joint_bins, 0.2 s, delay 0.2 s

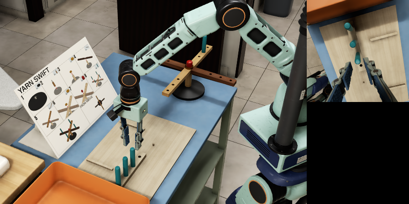R joints -72 41 -6 92 5 48 119, 233 501 141, 0 -1 -100, 81 58 -1, 34. Torso joints 404. Base. Camera -788 954 1191, 70 -36 -62, -46 -89 1

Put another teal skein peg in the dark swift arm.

129 136 129 129 129 119 127 62 128 128 128 128
